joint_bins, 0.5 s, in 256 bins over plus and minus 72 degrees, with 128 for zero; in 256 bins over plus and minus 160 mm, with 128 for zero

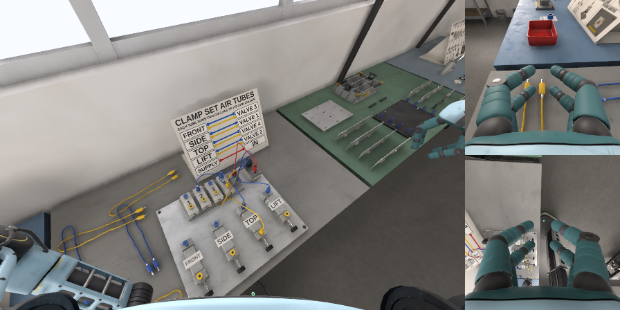R joints 101 75 -95 66 -83 101 -43, 444 -546 354, -8 12 -99, -83 -56 0, 25, tips 19 -20 131, 19 21 131, -19 20 131, -19 -21 131. L joints 43 50 -134 111 -128 100 125, 23 412 61, -42 80 -42, 88 47 0, 21, tips 19 19 131, 19 -18 131, -19 -19 130, -19 19 130. Torso joints 880. Base. Head -1 52. Camera 128 -2 733, 62 -1 -79, -1 -100 0

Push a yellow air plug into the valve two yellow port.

128 128 128 128 128 128 128 56 128 128 128 128 128 128 128 128 128 128 128 128 122 120 130 113 129 122 125 11 128 128 128 128 128 128 128 128 128 128 128 128 128 128 128 128 128 128
